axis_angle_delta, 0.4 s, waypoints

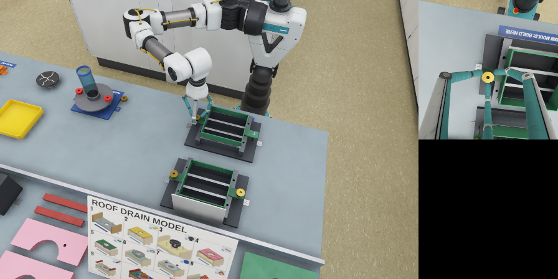R 459 -224 924, 0 0 -100, 38 93 0, 32, tips 0 -22 199, 20 11 199, -21 10 199. Base. Camera 1179 -15 1861, -55 -11 -83, -27 96 5

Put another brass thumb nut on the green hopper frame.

position: -0.1 -0.9 2.2; rotation: 0.01 0.02 1.00 5.5; gripper: 4.0; thumb: 0.0 -0.3 0.0; index: 0.3 0.2 0.0; middle: -0.2 0.2 0.0
base: 0.0 0.0 0.0
